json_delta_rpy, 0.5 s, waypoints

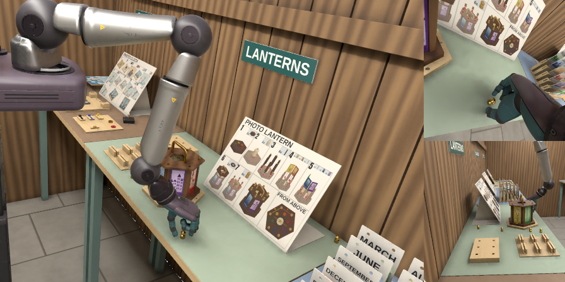R 394 -229 19, 5 -2 -100, 94 -34 5, 17, tips 15 24 124, 15 69 126, 7 44 74, -10 40 66, -21 39 60. Base. Camera -32 -948 646, 51 78 -37, 86 -48 16

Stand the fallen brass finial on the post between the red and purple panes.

{"arm": {"grip": 0.06, "thumb": {"thumb_x": 0.1, "thumb_y": 8.4, "thumb_z": 0.0}, "index": {"index_x": 0.1, "index_y": -9.4, "index_z": 0.1}, "middle": {"middle_x": 0.0, "middle_y": 0.1, "middle_z": -0.5}, "ring": {"ring_x": 0.0, "ring_y": 0.0, "ring_z": -0.6}, "little": {"little_x": 0.1, "little_y": 0.1, "little_z": 0.1}}, "base": {"forward": 0.1, "left": 0.6, "turn_left": 0.0}}
